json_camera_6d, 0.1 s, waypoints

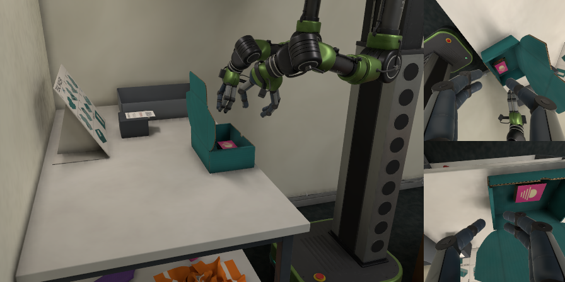R 36 -128 1455, -30 93 20, 31 30 -90, 31, tips 0 -24 146, 12 24 147, -12 23 147. L 128 -100 1149, -18 66 73, -93 -35 9, 40, tips 0 29 146, 12 -29 147, -12 -29 147. Base. Camera 1375, 0 -93 -38
{"right": {"position": [0.036, -0.128, 1.455], "rotation": [0.902, 0.214, 0.376, 0.308, 0.295, -0.905], "gripper": 0.031, "thumb": [0.000, -0.024, 0.146], "index": [0.012, 0.024, 0.147], "middle": [-0.012, 0.023, 0.147]}, "left": {"position": [0.128, -0.100, 1.149], "rotation": [-0.317, 0.667, -0.674, -0.931, -0.354, 0.088], "gripper": 0.040, "thumb": [0.000, 0.029, 0.146], "index": [0.012, -0.029, 0.147], "middle": [-0.012, -0.029, 0.147]}, "base": [0.000, 0.000, 0.000]}

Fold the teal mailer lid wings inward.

{"right": {"position": [0.029, -0.084, 1.470], "rotation": [0.903, 0.212, 0.375, 0.308, 0.292, -0.906], "gripper": 0.030, "thumb": [0.000, -0.024, 0.145], "index": [0.012, 0.023, 0.147], "middle": [-0.012, 0.023, 0.147]}, "left": {"position": [0.095, -0.105, 1.148], "rotation": [-0.232, 0.811, -0.538, -0.928, -0.351, -0.129], "gripper": 0.034, "thumb": [0.000, 0.025, 0.145], "index": [0.012, -0.025, 0.146], "middle": [-0.012, -0.025, 0.146]}, "base": [0.000, 0.001, 0.000]}
